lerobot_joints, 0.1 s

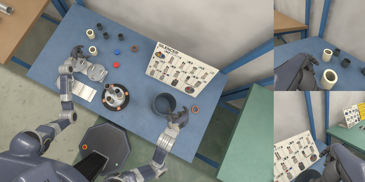R joints 51 48 -37 112 23 -96 74, 546 -325 336, 53 37 -77, 57 -82 0, 45, tips 15 6 125, 15 87 126, 6 43 74, -10 40 66, -21 39 59. L joints 14 29 16 68 9 -42 40, 662 402 97, 62 -37 -69, -51 -86 0, 51, tips 15 -2 125, 15 -92 125, 6 -43 75, -10 -40 66, -21 -40 59. Torso joints 589. Base. Camera 380 -156 1260, 16 8 -98, 46 -89 1
{"right_j1.pos": 51.0, "right_j2.pos": 48.3, "right_j3.pos": -37.2, "right_j4.pos": 112.5, "right_j5.pos": 23.3, "right_j6.pos": -95.6, "right_j7.pos": 73.9, "right_grip.pos": 47, "right_thumb_x.pos": 15.5, "right_thumb_y.pos": 5.7, "right_thumb_z.pos": 124.6, "right_index_x.pos": 15.4, "right_index_y.pos": 87.3, "right_index_z.pos": 125.6, "right_middle_x.pos": 6.3, "right_middle_y.pos": 43.5, "right_middle_z.pos": 74.1, "right_ring_x.pos": -9.8, "right_ring_y.pos": 40.2, "right_ring_z.pos": 66.1, "right_little_x.pos": -21.1, "right_little_y.pos": 39.3, "right_little_z.pos": 59.4, "left_j1.pos": 14.4, "left_j2.pos": 29.5, "left_j3.pos": 16.1, "left_j4.pos": 68.0, "left_j5.pos": 9.1, "left_j6.pos": -42.2, "left_j7.pos": 39.7, "left_grip.pos": 53, "left_thumb_x.pos": 14.9, "left_thumb_y.pos": -1.7, "left_thumb_z.pos": 124.6, "left_index_x.pos": 15.0, "left_index_y.pos": -91.9, "left_index_z.pos": 125.3, "left_middle_x.pos": 6.2, "left_middle_y.pos": -43.3, "left_middle_z.pos": 74.7, "left_ring_x.pos": -9.7, "left_ring_y.pos": -39.8, "left_ring_z.pos": 66.4, "left_little_x.pos": -21.0, "left_little_y.pos": -39.5, "left_little_z.pos": 59.2, "t1.pos": 588.7, "forward.pos": 0.0, "left.pos": 0.0, "turn_left.pos": 0.0}

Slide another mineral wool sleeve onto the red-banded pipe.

{"right_j1.pos": 50.9, "right_j2.pos": 48.3, "right_j3.pos": -37.2, "right_j4.pos": 112.4, "right_j5.pos": 23.3, "right_j6.pos": -95.6, "right_j7.pos": 73.9, "right_grip.pos": 47, "right_thumb_x.pos": 15.4, "right_thumb_y.pos": 6.0, "right_thumb_z.pos": 124.6, "right_index_x.pos": 15.4, "right_index_y.pos": 87.5, "right_index_z.pos": 125.6, "right_middle_x.pos": 6.3, "right_middle_y.pos": 43.3, "right_middle_z.pos": 73.3, "right_ring_x.pos": -9.9, "right_ring_y.pos": 40.2, "right_ring_z.pos": 65.9, "right_little_x.pos": -21.6, "right_little_y.pos": 39.3, "right_little_z.pos": 59.6, "left_j1.pos": 14.0, "left_j2.pos": 30.0, "left_j3.pos": 16.1, "left_j4.pos": 66.6, "left_j5.pos": 8.5, "left_j6.pos": -41.1, "left_j7.pos": 40.1, "left_grip.pos": 53, "left_thumb_x.pos": 14.9, "left_thumb_y.pos": -1.8, "left_thumb_z.pos": 124.5, "left_index_x.pos": 15.0, "left_index_y.pos": -91.3, "left_index_z.pos": 125.2, "left_middle_x.pos": 6.3, "left_middle_y.pos": -43.2, "left_middle_z.pos": 74.2, "left_ring_x.pos": -9.7, "left_ring_y.pos": -39.9, "left_ring_z.pos": 66.7, "left_little_x.pos": -21.6, "left_little_y.pos": -39.6, "left_little_z.pos": 58.6, "t1.pos": 588.6, "forward.pos": 0.1, "left.pos": 0.0, "turn_left.pos": 0.0}
